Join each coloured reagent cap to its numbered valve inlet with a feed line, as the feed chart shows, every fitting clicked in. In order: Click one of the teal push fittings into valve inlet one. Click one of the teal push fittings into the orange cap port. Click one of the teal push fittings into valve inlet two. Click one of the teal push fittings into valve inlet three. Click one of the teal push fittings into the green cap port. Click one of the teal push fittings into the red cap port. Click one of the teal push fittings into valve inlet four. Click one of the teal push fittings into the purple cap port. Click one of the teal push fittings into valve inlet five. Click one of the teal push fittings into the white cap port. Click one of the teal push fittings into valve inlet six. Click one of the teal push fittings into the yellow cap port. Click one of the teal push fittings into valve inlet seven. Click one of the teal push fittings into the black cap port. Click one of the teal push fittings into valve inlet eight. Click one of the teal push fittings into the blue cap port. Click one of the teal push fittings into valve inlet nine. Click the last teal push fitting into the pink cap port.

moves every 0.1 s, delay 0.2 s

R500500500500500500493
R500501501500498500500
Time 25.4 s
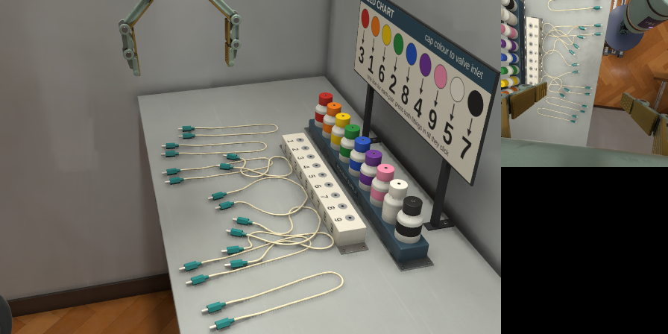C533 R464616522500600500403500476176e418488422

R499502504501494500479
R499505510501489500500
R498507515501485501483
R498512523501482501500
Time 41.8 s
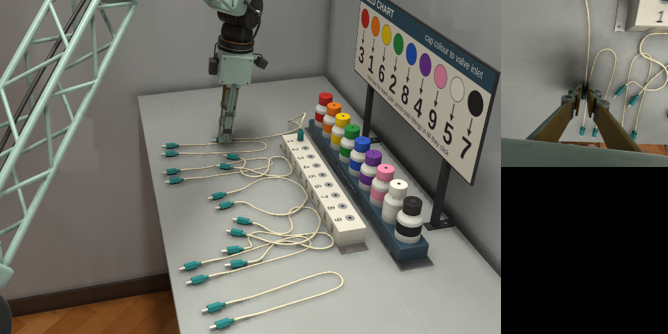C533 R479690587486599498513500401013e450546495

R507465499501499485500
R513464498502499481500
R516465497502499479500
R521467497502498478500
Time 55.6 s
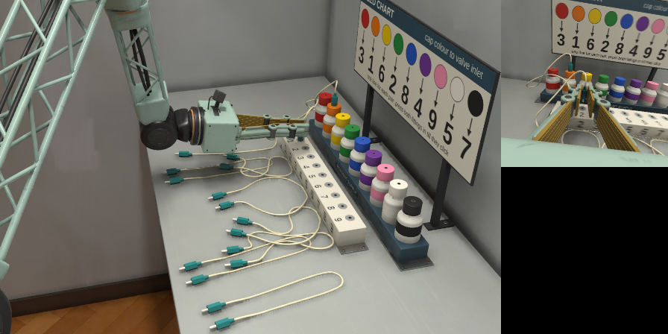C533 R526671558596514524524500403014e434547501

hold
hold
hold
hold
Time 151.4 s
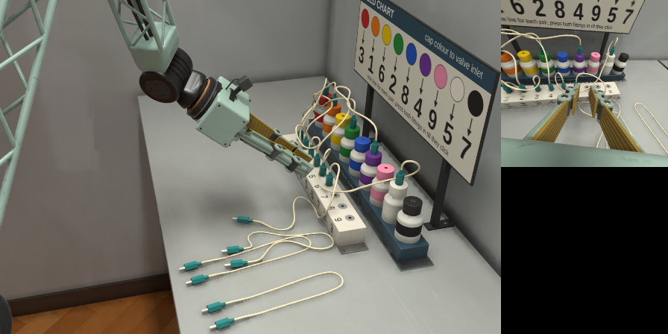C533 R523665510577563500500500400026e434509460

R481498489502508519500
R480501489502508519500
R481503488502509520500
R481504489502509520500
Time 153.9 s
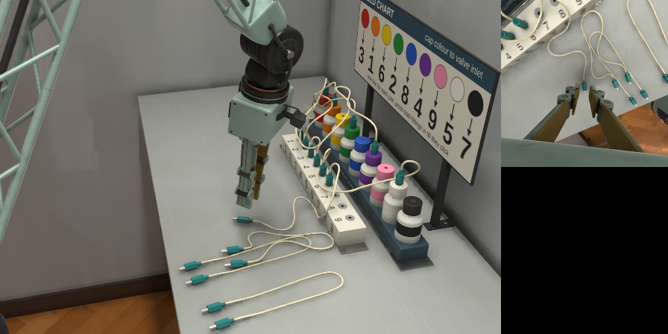C533 R496676497487599506460500409026e454503436

R499521501500488500500
R499520501500492500500
R499517500500496499500
R500515500
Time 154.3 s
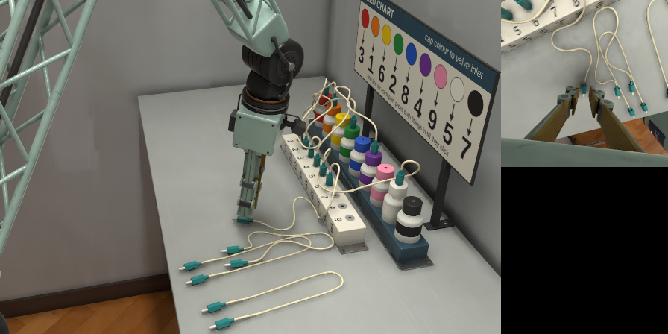C533 R496683498486599503477500403026e458507441

R500512500
R500507500500500500500
R500503500
hold
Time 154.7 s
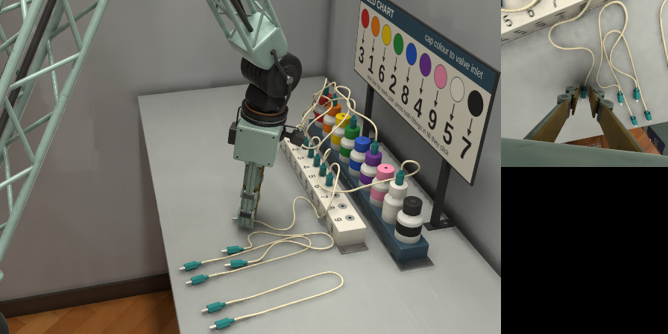C533 R496690498486599502480500402026e460510445

R500501500500500500490
R500501500500500500490
R500501500500500500490
hold
R500501500500500500485
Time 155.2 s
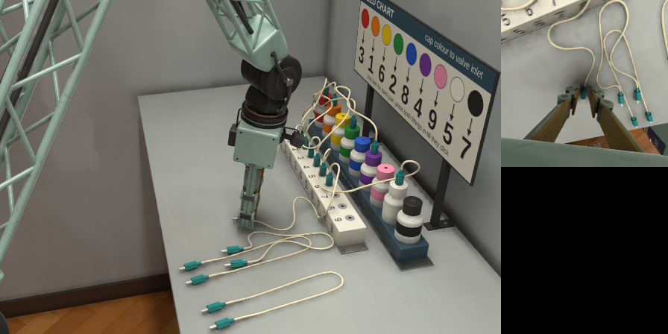C533 R495690498486599503481500402020e461510445

hold
hold
hold
hold
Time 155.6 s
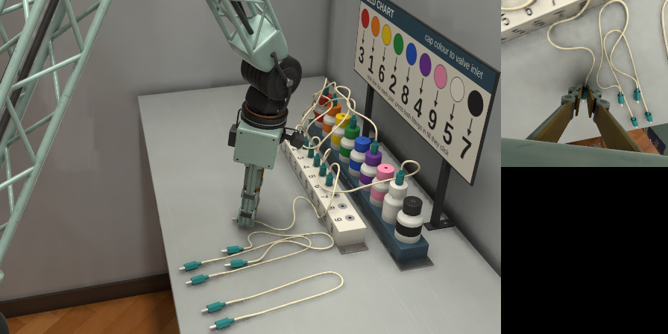C533 R495690497486599502481500402013e461510445

hold
R501490501500500499500
R501479502500499497500
R503469504499498492500
R506467507497496486500
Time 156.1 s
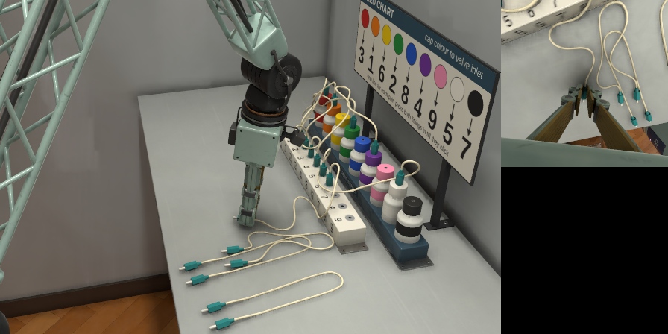C533 R496688498487599503481500402013e460510444

R510467511496495482500
R514469515496495481500
R518470520496495480500
R520471524497495480500
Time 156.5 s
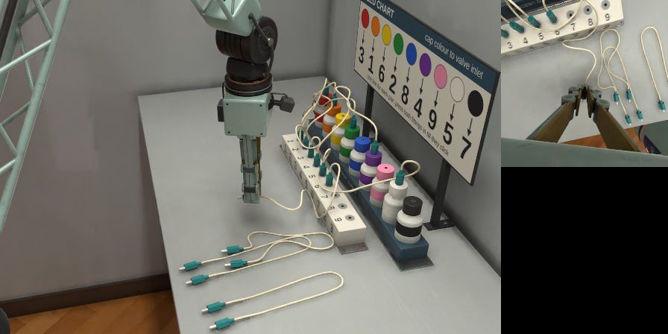C533 R499675501506600500487501401013e448502439

R523471528498495479500
R526473530499495479500
R528475533499495479500
R529477534499494478500
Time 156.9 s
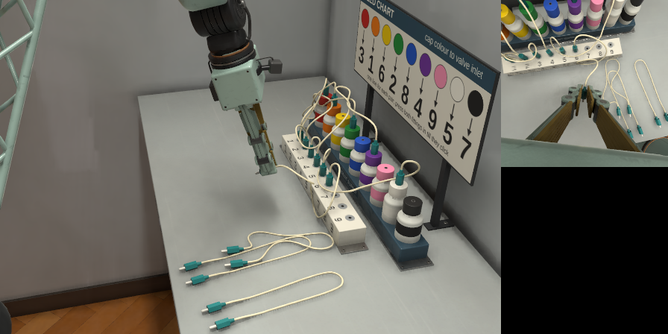C533 R507663511531595498494500400013e438499440

R531478535500494478500
R532479536501494478500
R532481538502494478500
R532483538502494478500
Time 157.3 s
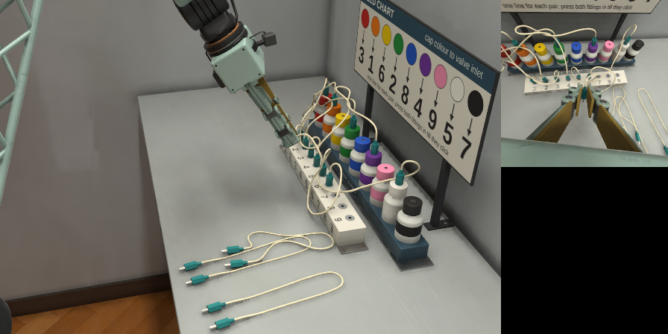C533 R519653524555584500501499400013e434501447

R532484537502494477500
R532487537502494478500
R531490535503494478500
R529492534504494478500
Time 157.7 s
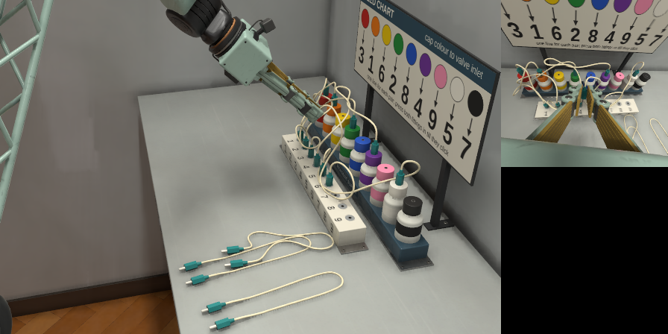C533 R532647539575566505508499400013e434507457

R527495532504493477500
R526498530504493478500
R523501527504493478500
R521504525504494479500
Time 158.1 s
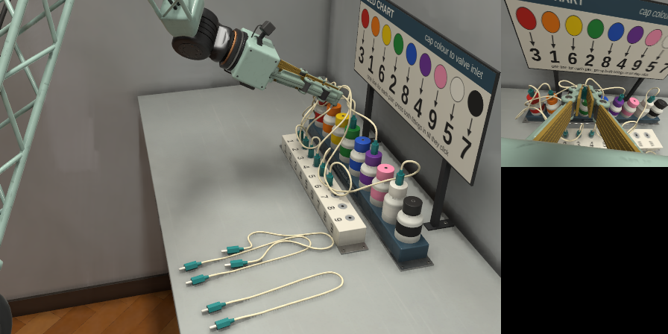C533 R544644553589544513515499401013e437516469

R519511523504494481500
R518518519504495485500
R512525511
R504528504501498495500
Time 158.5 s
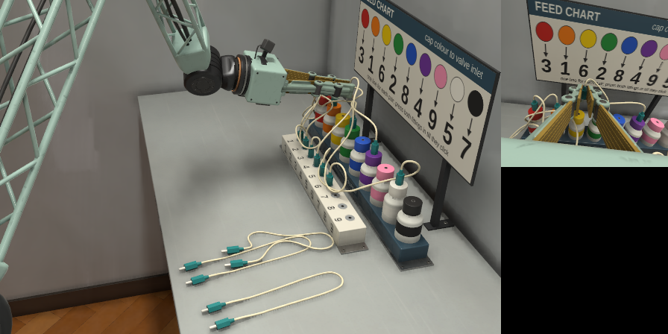C533 R552646562596520521522500402013e444529482

R490521497500499498500
R480512493
R473502490
R476501491
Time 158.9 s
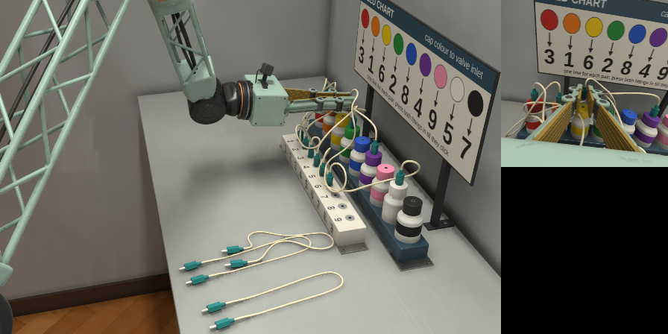C533 R552656564596513524524500403013e448541491

R488498495
R502497501
R514497504
R517498506
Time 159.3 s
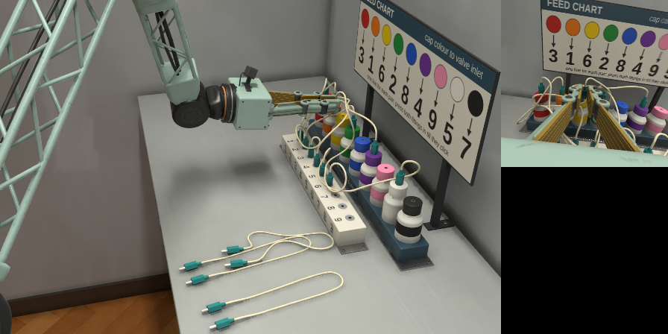C533 R544655561596514524525500403013e443538491

R512499504
hold
hold
hold
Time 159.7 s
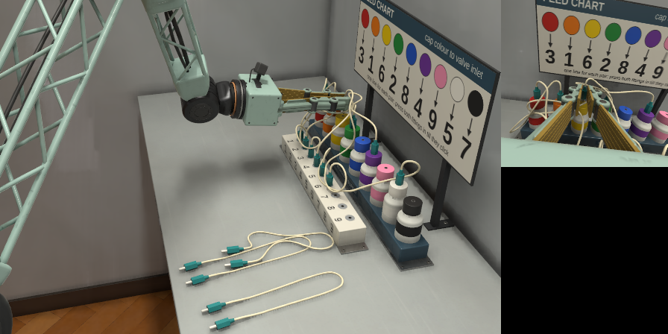C533 R549655563596514523523500403013e446539491

hold
hold
R500503499
R500506499
R500508500
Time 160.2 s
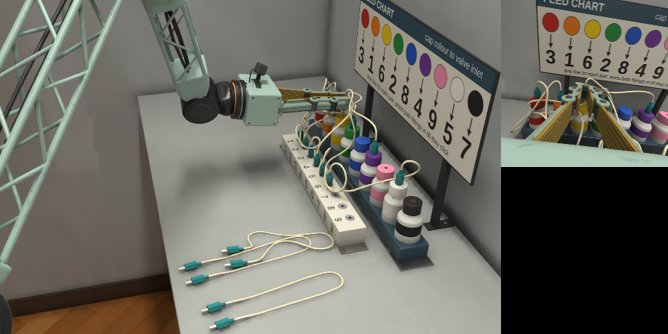C533 R549655563596514524524500403013e446539491

R500507500
R500504500
hold
hold
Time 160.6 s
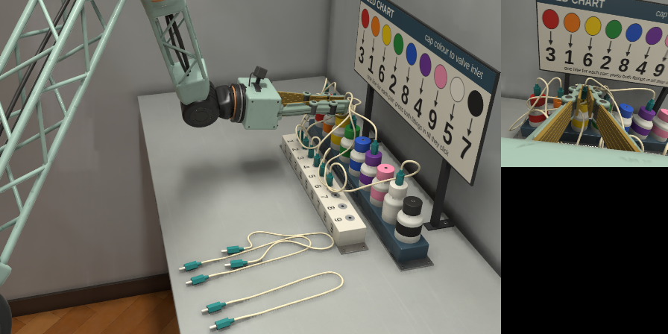C533 R549657563596514524524500403013e446541492

R500506500
R500509500
R501512500
R501513499
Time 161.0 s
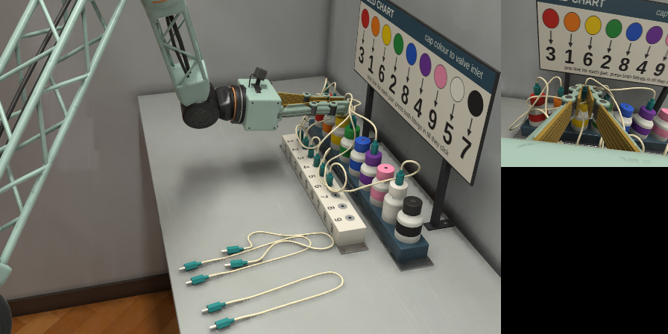C533 R549658563596513524524500403013e447541492

hold
hold
R501503500
R501500500
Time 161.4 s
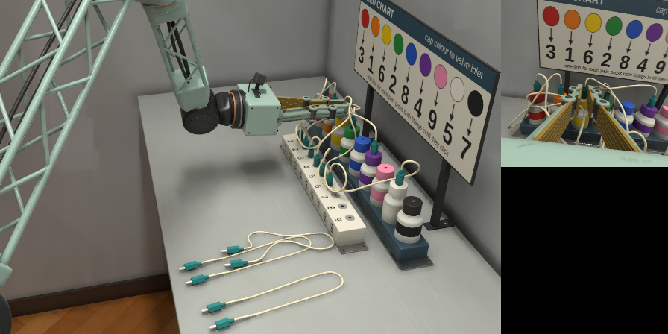C533 R549660563596512524524500403013e447544494

R500499500
hold
R500500499
R500501499
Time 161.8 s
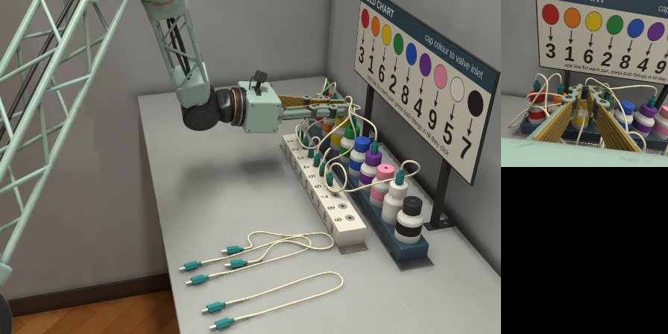C533 R549659563596514524524500403013e447542493

hold
hold
R500501500500500500513
hold
hold
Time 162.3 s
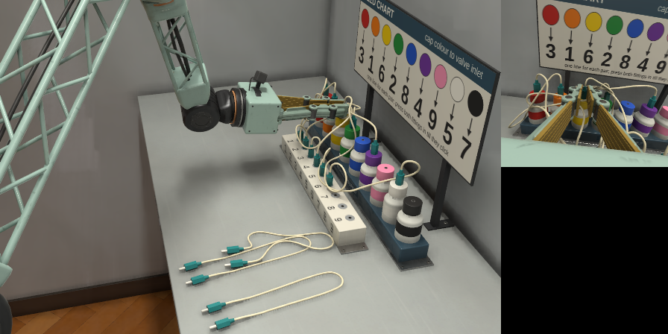C533 R549659563596514524524500403013e447543493

hold
hold
hold
R497498499500501501500
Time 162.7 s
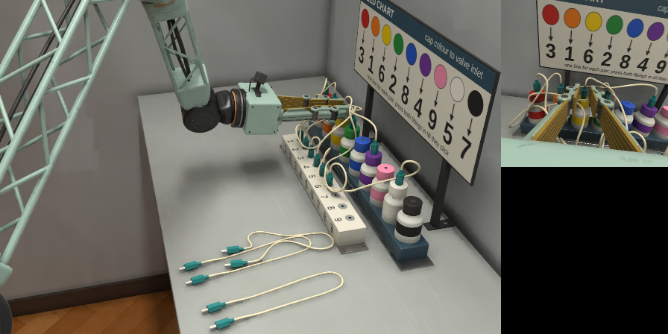C533 R549660562596513524524500403026e447543493

R492493497499501503500
R489487495498500507500
R488483493497500513500
R487482489496501518500
R482483485495501520500
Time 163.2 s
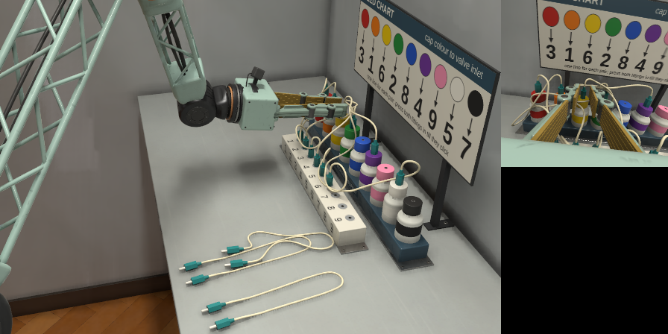C533 R547657561596517523524500403026e445538490

R478486480495501521500
R475490475495501521500
R472494472496501521500
R470497469496501521500
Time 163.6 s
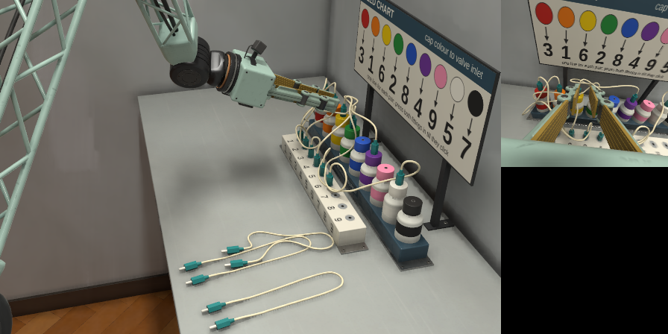C533 R540651555589541521523499403026e438520474

R468500466495501522500
R466503463495501522500
R465506463495501522500
R465509462495502521500
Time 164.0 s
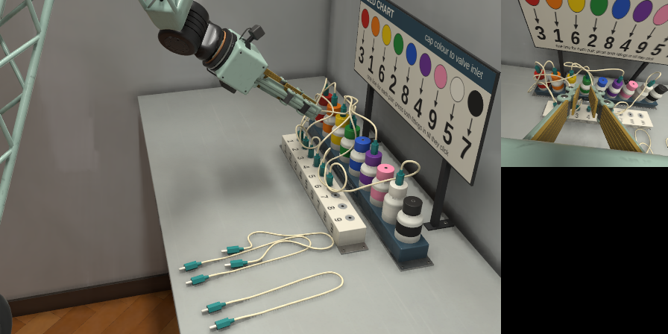C533 R527649543575564517522500403026e433506457

R466511462495502521500
R466513462495502521500
R466515463495501521500
R467517464495501521500
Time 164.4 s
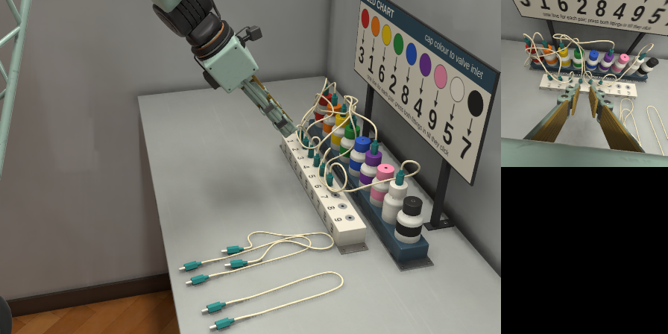C533 R513652528556582513521501402026e430498442

R468518465494501521500
R469520466494501522500
R471521469495501523500
R475523472495502523500
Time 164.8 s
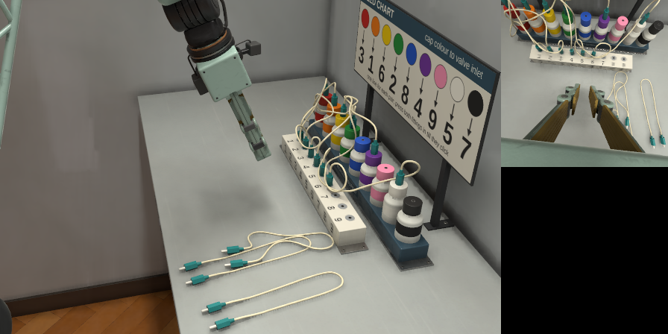C533 R500658513533594507520501402026e430495434

R478523476495501522500
R482524481495501521500
R486522485496501519500
R491520490497501514500
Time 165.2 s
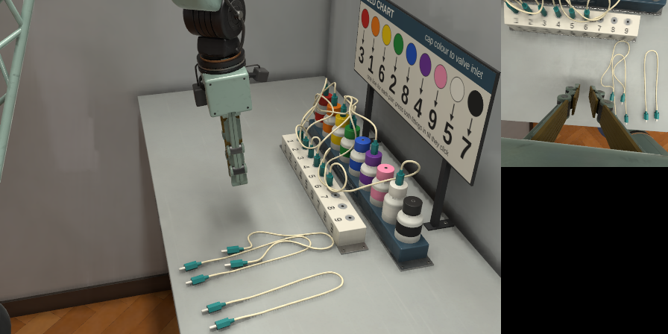C533 R489666502506600502519500402026e437496433

R495517494498500509500
R497510497
hold
R499500499
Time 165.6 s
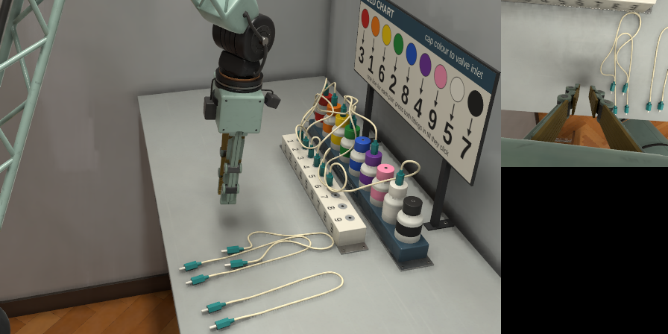C533 R485674497488599498518500402026e447501438

hold
hold
hold
B495500500
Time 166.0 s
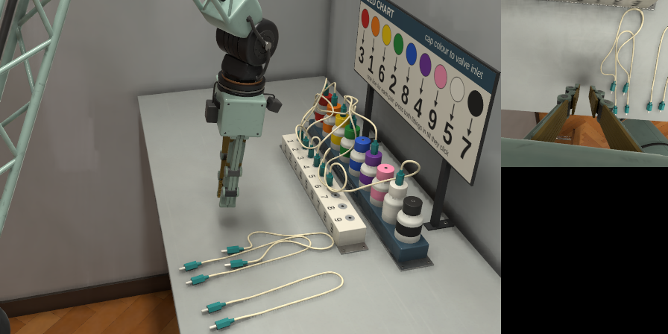C533 R485675497486599497518500402026e448502439

B483500500
B467500500
B453500500
B446500501
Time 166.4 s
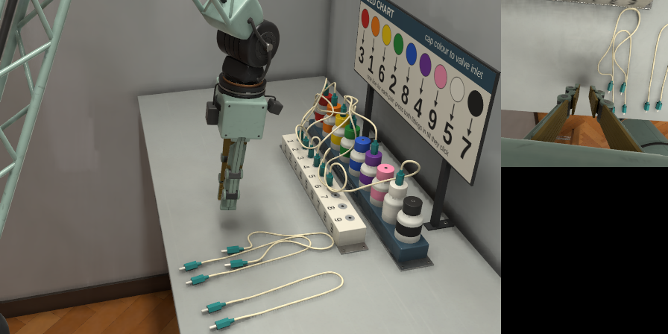C533 R485675493486599497518499402026e448502437

B444500501
B450500500
B460500500
B475500500
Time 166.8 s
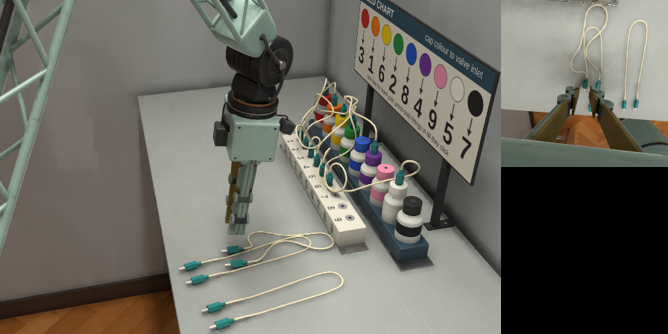C533 R490675472486599497518500402026e453502417

hold
hold
hold
hold
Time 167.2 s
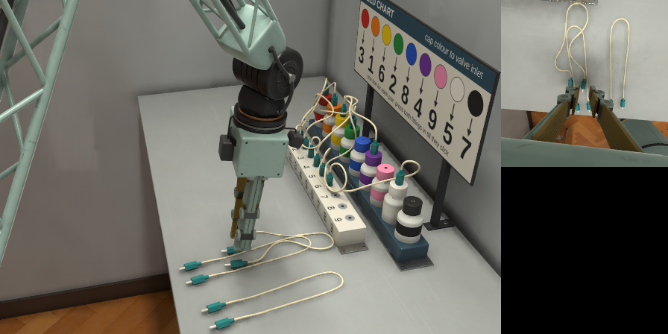C533 R493675463486599498518501402026e456502404

hold
R500511501
R501522501
R501530501
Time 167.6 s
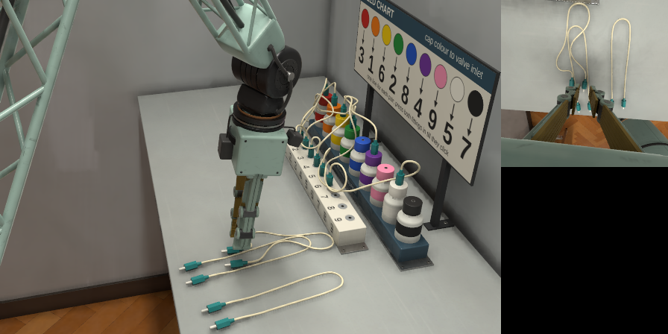C533 R493675464486599497518500402026e456502406

R501528501
R500524501
R500518500
R500509500
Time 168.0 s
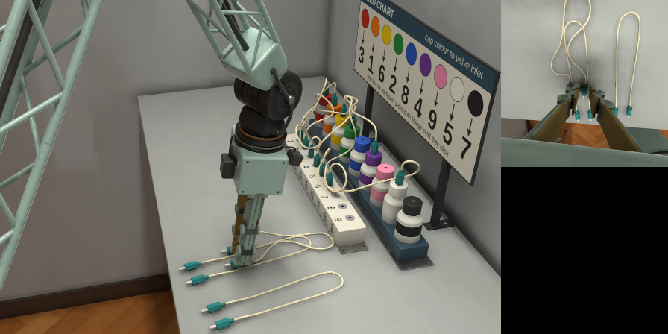C533 R493687464486599497519500402026e461507412

hold
hold
R500501500500501500490
R500501500500501500490
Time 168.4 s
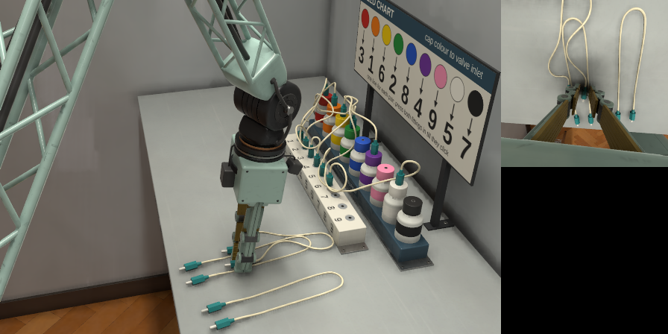C533 R493690464486599497518500402026e463509414

R500501500500500500490
R500501500500500500483
hold
hold
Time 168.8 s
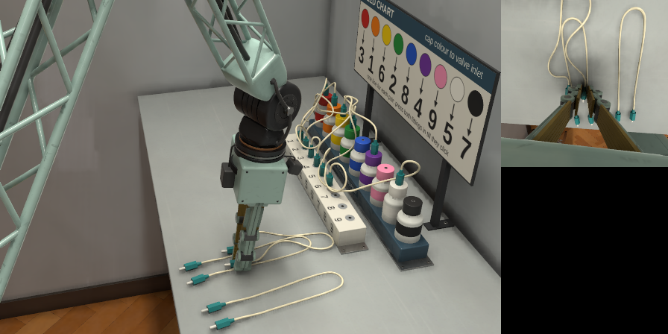C533 R493690464486599497518500402016e463509414

hold
hold
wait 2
R500490500500500499500
R501481501501500497500
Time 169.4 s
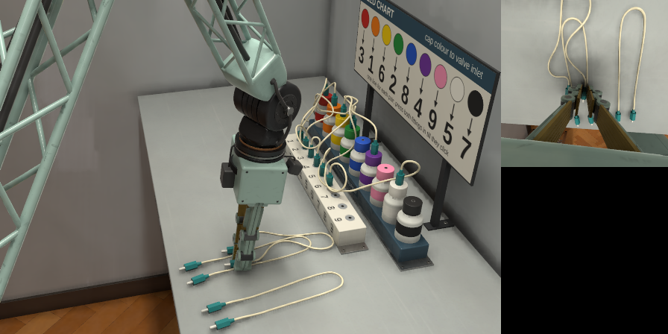C533 R493690464486599497518500402014e463509414

R503475502502499491500
R507478505502499485500
R510478509502499481500
R513479512503499479500
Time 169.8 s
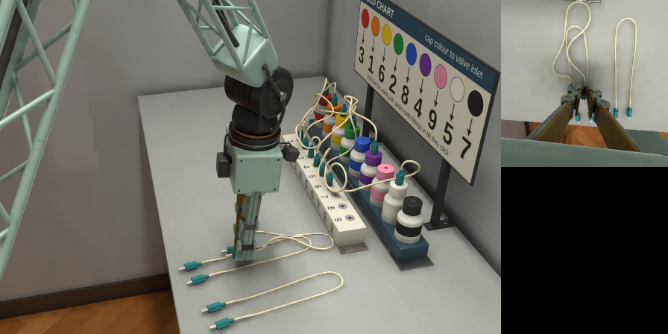C533 R494683465494600500519501402014e458505410

R513482513503499481500
R514484515503500482500
R515486515503500484500
R516487516503499484500
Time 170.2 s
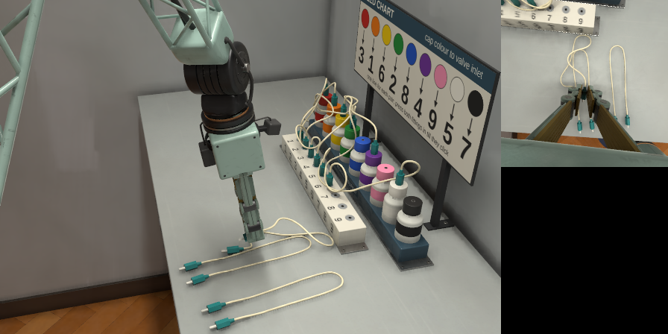C533 R499675469519598504520500402014e446499405

R517487516503499484500
R517488518503499484500
R518489518503500484500
R519489519504500484500
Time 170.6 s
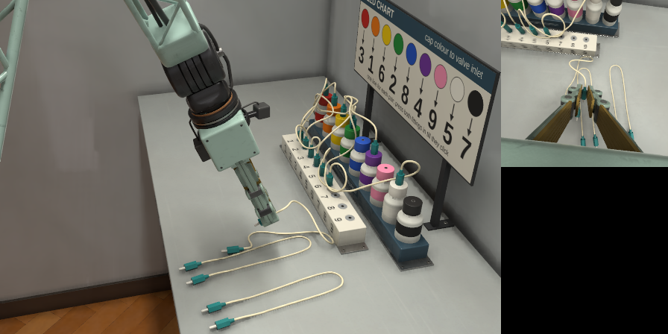C533 R505670476538592508520500402014e440497406

R522489521504499482500
R524489523504499481500
R526490525504499479500
R527491526505499478500
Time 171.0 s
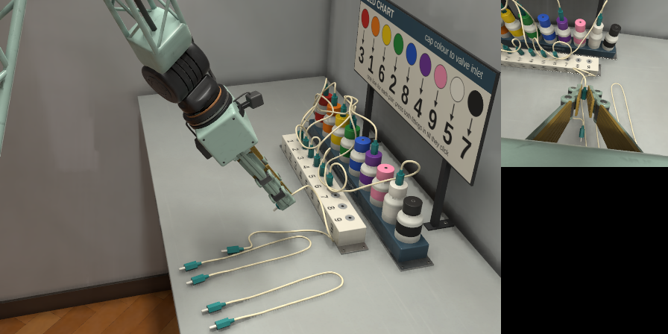C533 R514666483556582512521500402014e438499411

R526492527505499478500
R527495527505499478500
R525497525505499478500
R524499524506498477500
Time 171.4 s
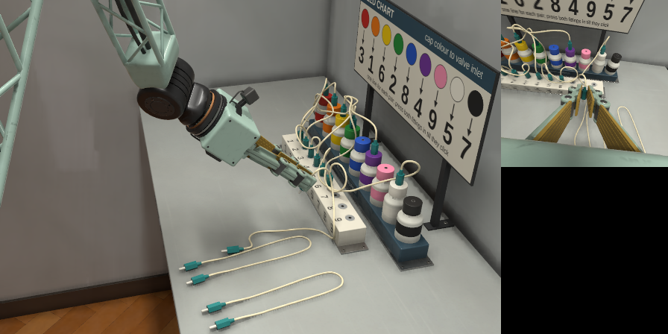C533 R524662493576564516521499402014e438505423

R523502522506498477500
R521505520505498477500
R519508518505499478500
R517511517505499478500
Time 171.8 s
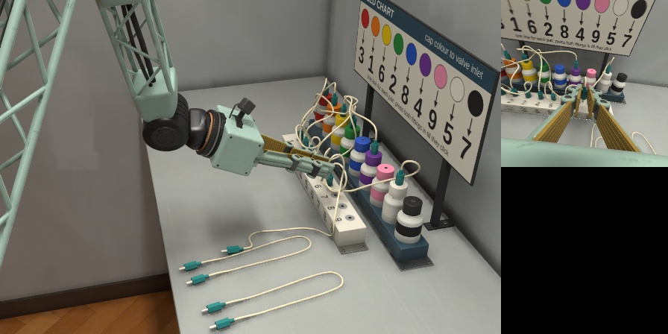C533 R534662503590539521523500403014e442518439

R514519513504499483500
R510528508
R502527501
R493523495500500499500
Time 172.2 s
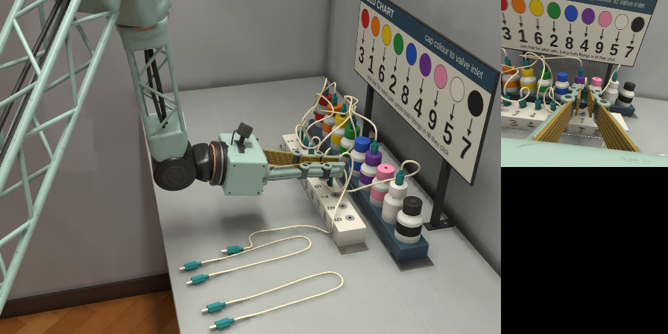C533 R540668509596516523524500403014e448538458

R483513488
R479506485
R486499488
R498496497
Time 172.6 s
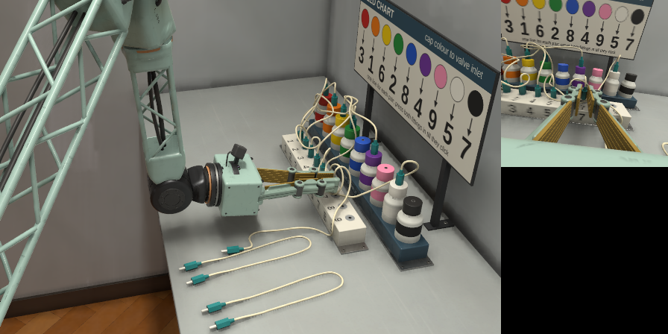C533 R537676506596514524525500403014e449548466

R511497505
R516498509
R513499508
R506499504
